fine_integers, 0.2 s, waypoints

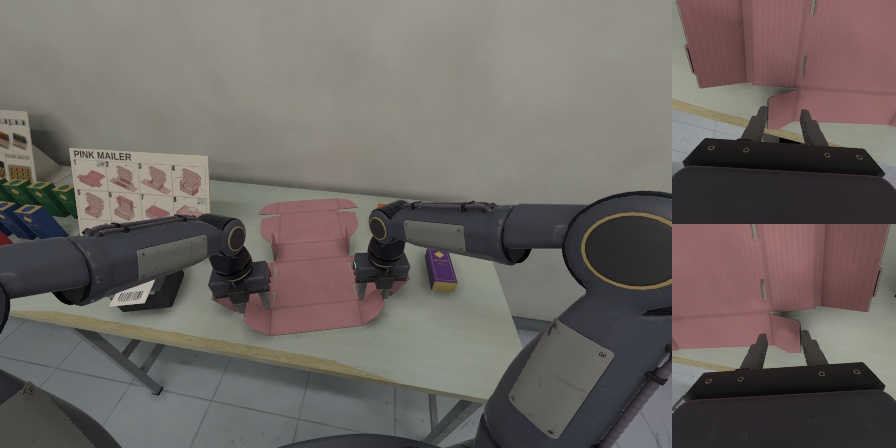R 417 -146 65, 0 7 -100, -1 -100 -7, 48. L 420 131 66, 0 -7 -100, -1 -100 7, 47. Base. Camera 55 -11 611, 75 -10 -66, -13 -99 0
41655,-14627,6494,-30672,218,-18,4783,41957,13095,6553,30670,-110,-51,4711,0,0,0

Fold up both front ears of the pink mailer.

41644,-10501,8477,-28446,148,-17,4529,41849,9042,8525,28437,-161,-73,4465,33,-37,5
